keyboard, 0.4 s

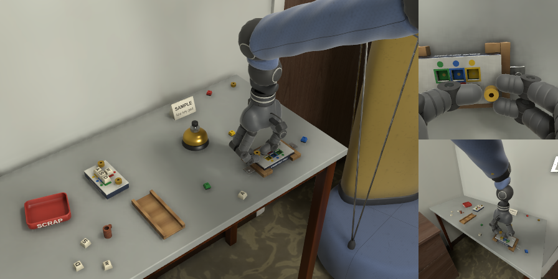R 127 895 1015, 0 100 1, -85 0 -52, 13, tips 0 -19 158, 15 18 160, -15 17 160. Camera 919, 0 64 77, 100 0 0

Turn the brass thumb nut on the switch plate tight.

> s1 e22 x11 thumb 0 2 0 index 0 -6 0 middle 0 -5 0
